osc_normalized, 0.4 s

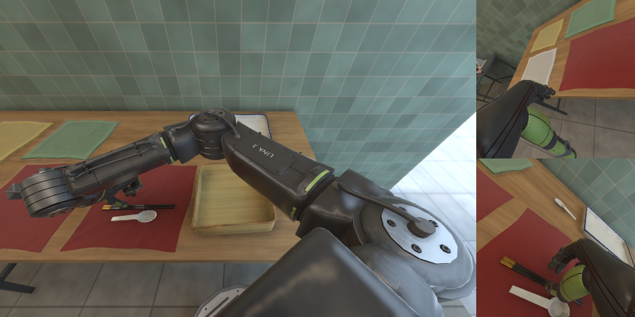R 495 60 54, 2 -1 -100, 81 -59 2, 19, tips 15 30 125, 24 64 125, 6 64 125, -10 40 66, -21 39 60. L 507 497 159, 0 1 -100, -100 -1 0, 96, tips 15 12 123, 21 -106 124, 4 -106 125, -13 -107 122, -28 -104 102. Base. Head -36 46. Camera 88 -44 497, 57 -41 -72, -58 -81 0

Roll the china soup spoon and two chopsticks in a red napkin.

[-0.002, -0.002, 0.043, 0.000, 0.000, 0.000, 0.59, 0.000, 0.000, 0.000, 0.000, 0.000, 0.000, 0.000, 0.000, 0.000, 0.000, 0.000, 0.000, 0.000, 0.000, 0.000, 0.000, 0.000, 0.000, 0.000, 0.000, 0.000, -1.00, 0.000, 0.000, 0.000, 0.000, 0.000, 0.000, 0.000, 0.000, 0.000, 0.000, 0.000, 0.000, 0.000, 0.000, 0.000, 0.000, 0.000, 0.000, 0.000, 0.000]
